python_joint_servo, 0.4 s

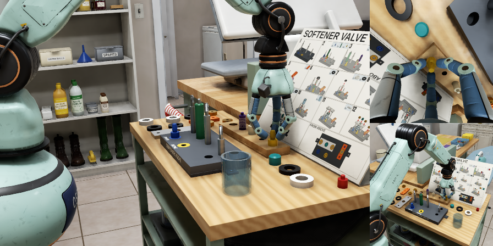R joints 1 34 92 0 47 -117, 530 -6 51, 0 0 -100, -45 89 0, 23, tips 0 -20 147, 17 10 146, -17 9 147. Torso joints 286. Base. Camera 174 -890 340, 16 95 -26, 98 -19 -5
arm.servo_j([0.011, 0.589, 1.608, 0.004, 0.818, -2.049])
arm.gripper.move(0.023)
arm.move_thumb(0.000, -0.020, 0.147)
arm.move_index(0.017, 0.010, 0.146)
arm.move_middle(-0.017, 0.009, 0.147)
torso.move(0.286)
base.move(0.000, 0.000, 0.000)

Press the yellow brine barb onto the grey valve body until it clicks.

arm.gripper.move(0.011)
arm.move_thumb(0.000, -0.013, 0.147)
arm.move_index(0.012, 0.007, 0.147)
arm.move_middle(-0.010, 0.006, 0.147)
